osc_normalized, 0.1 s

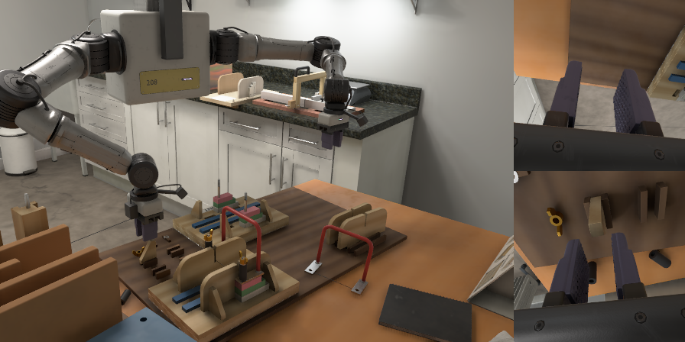R 418 -250 106, 1 0 -100, 100 7 1, 25. L 438 390 249, 0 0 -100, 8 -100 0, 33. Base. Camera 1436 -668 698, -74 56 -36, 60 80 3

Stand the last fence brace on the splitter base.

[0.000, -0.004, -0.057, 0.000, 0.000, 0.000, 0.47, 0.000, 0.000, 0.000, 0.000, 0.000, 0.000, 0.29, 0.000, 0.000, 0.000]
